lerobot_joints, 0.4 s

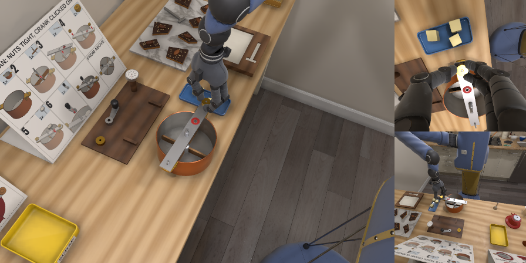R joints 116 31 -115 111 -71 17 2, 711 -122 112, -1 0 -100, -97 23 1, 13, tips 0 -18 176, 15 19 178, -15 18 177. Torso joints 655. Camera 467 454 901, 22 -50 -84, -86 -50 7
{"j1.pos": 116.5, "j2.pos": 30.9, "j3.pos": -115.4, "j4.pos": 111.4, "j5.pos": -71.4, "j6.pos": 17.1, "j7.pos": 1.6, "grip.pos": 9, "thumb_x.pos": 0.0, "thumb_y.pos": -17.8, "thumb_z.pos": 175.7, "index_x.pos": 15.2, "index_y.pos": 18.6, "index_z.pos": 177.5, "middle_x.pos": -15.2, "middle_y.pos": 17.8, "middle_z.pos": 177.2, "t1.pos": 654.7}

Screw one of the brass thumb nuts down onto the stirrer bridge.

{"j1.pos": 114.3, "j2.pos": 32.0, "j3.pos": -112.2, "j4.pos": 111.4, "j5.pos": -74.4, "j6.pos": 15.8, "j7.pos": 45.1, "grip.pos": 0, "thumb_x.pos": 0.0, "thumb_y.pos": -0.5, "thumb_z.pos": 167.9, "index_x.pos": 15.2, "index_y.pos": 5.3, "index_z.pos": 172.6, "middle_x.pos": -15.2, "middle_y.pos": 6.2, "middle_z.pos": 172.9, "t1.pos": 654.2}
